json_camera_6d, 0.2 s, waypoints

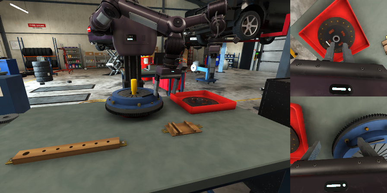R 95 -21 659, -11 90 41, -88 11 -47, 96. L 351 -137 732, 1 96 29, -45 27 -85, 20. Base. Camera 1135, -1 -96 -29
{"right": {"position": [0.095, -0.021, 0.659], "rotation": [0.468, 0.416, -0.780, -0.877, 0.107, -0.469], "gripper": 0.096}, "left": {"position": [0.351, -0.137, 0.732], "rotation": [0.894, 0.122, -0.432, -0.448, 0.268, -0.853], "gripper": 0.020}, "base": [0.000, 0.000, 0.000]}

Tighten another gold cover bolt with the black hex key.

{"right": {"position": [0.093, -0.022, 0.661], "rotation": [0.477, 0.407, -0.779, -0.873, 0.116, -0.474], "gripper": 0.096}, "left": {"position": [0.351, -0.137, 0.732], "rotation": [0.894, 0.122, -0.431, -0.448, 0.268, -0.853], "gripper": 0.020}, "base": [0.000, 0.000, 0.000]}
